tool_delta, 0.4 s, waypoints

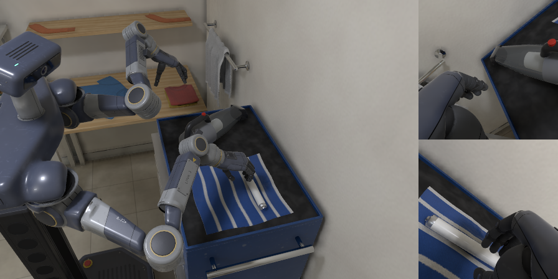R 103 791 753, 22 97 5, 94 -22 25, 30, tips 15 24 124, 21 69 125, 4 70 126, -13 70 122, -27 72 109. L -157 648 1140, 0 100 0, -97 0 -25, 96, tips 15 12 123, 21 -106 124, 4 -106 125, -13 -107 122, -28 -104 102. Base. Camera 1826, 0 64 77, 100 0 0

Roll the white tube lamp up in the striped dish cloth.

R500528497470500500500t500499500i500500500m500500500l500500500 L500500500 B500500500
